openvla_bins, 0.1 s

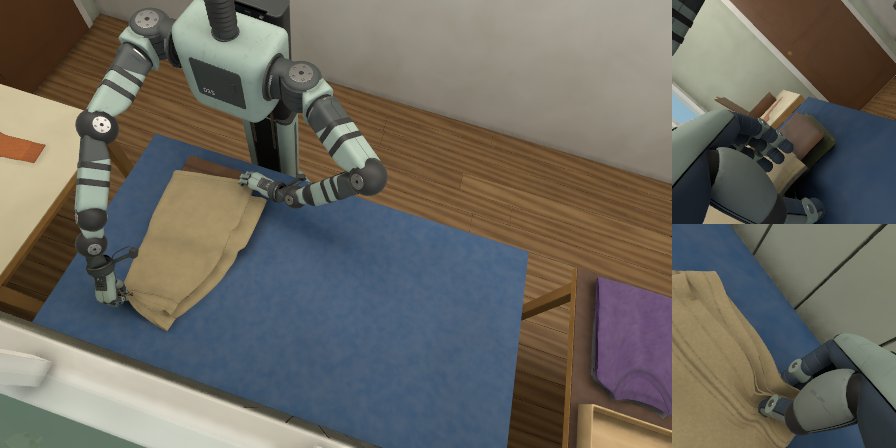R -600 206 1120, 8 38 92, -7 93 -37, 0, tips 12 32 104, 18 43 106, 3 43 106, -11 39 102. L -270 -130 1287, -48 7 88, 76 54 37, 45, tips 12 -10 104, 18 -68 105, 3 -68 105, -10 -69 102. Base. Camera 1175, 7 -42 -91

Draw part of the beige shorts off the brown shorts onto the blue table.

128 128 128 128 128 128 0 128 128 128 128 128 128 128 128 128 128 128 128 124 127 129 128 128 128 145 128 128 128 128 128 128 128 128 128 128 128 128 128 128 128
